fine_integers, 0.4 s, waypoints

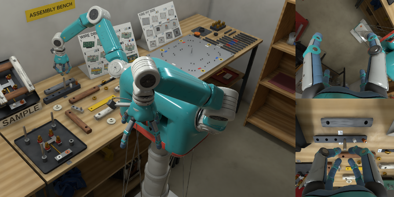R 86 -726 165, 0 0 -100, -70 71 0, 29, tips 0 -21 123, 21 0 123, 0 21 123, -21 0 123. L 433 237 576, 1 0 -100, 0 -100 0, 126, tips 0 73 123, 73 0 123, 0 -73 123, -73 0 123. Base. Camera 944 686 1240, -60 -51 -62, -68 73 6
8586,-72600,16514,11901,-29047,42,2851,0,-2096,12326,2099,0,12301,0,2096,12285,-2097,0,12284,43306,23675,57619,31395,9,80,12610,0,7272,12312,7280,0,12308,0,-7276,12310,-7277,0,12309,0,0,0

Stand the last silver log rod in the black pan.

8672,-72549,7558,11878,-28974,-52,2908,0,-2066,12250,2110,0,12297,0,2081,12359,-2108,0,12280,43300,23679,57620,31395,10,66,12610,0,7273,12311,7281,0,12308,0,-7279,12308,-7280,0,12308,-4,-2,0
